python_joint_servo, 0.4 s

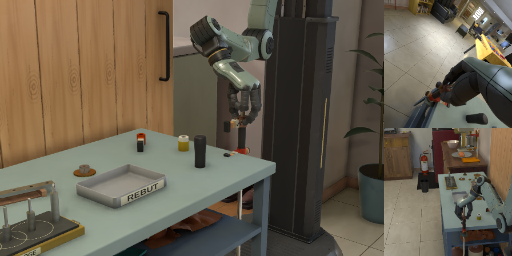R joints -9 12 97 37 -100 -73, 508 192 98, 0 0 -100, -1 100 0, 19, tips 20 35 149, 31 74 150, 9 73 151, -14 49 80. Torso joints 732. Camera 1701 1033 482, -73 -63 -28, -65 76 1
arm.servo_j([-0.152, 0.201, 1.692, 0.651, -1.742, -1.267])
arm.gripper.move(0.019)
arm.move_thumb(0.020, 0.035, 0.149)
arm.move_index(0.031, 0.074, 0.150)
arm.move_middle(0.009, 0.073, 0.151)
arm.move_ring(-0.014, 0.049, 0.080)
torso.move(0.732)

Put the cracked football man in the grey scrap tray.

arm.gripper.move(0.002)
arm.move_thumb(0.021, 0.055, 0.143)
arm.move_index(0.030, 0.065, 0.148)
arm.move_middle(0.008, 0.062, 0.146)
arm.move_ring(-0.014, 0.049, 0.076)
